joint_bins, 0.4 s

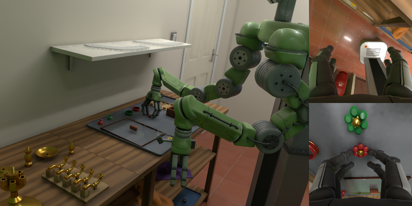R joints 40 18 30 56 144 133 -52, 501 -477 24, 12 19 -97, -83 56 0, 34, tips 18 -25 147, 18 26 147, -18 25 146, -18 -25 146. L joints 4 -55 89 78 121 146 -153, 363 217 86, 0 0 -100, 0 -100 0, 126, tips 18 74 147, 18 -74 147, -18 -74 147, -18 74 147. Torso joints 708. Base. Camera 470 1127 657, 1 -95 -33, -99 -4 11

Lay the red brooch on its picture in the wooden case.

128 129 126 127 129 126 129 35 128 132 127 128 124 127 128 124 127 128 131 127 128 129 128 127 128 128 128 255 128 128 128 128 128 128 128 128 128 128 128 128 128 128 128 128
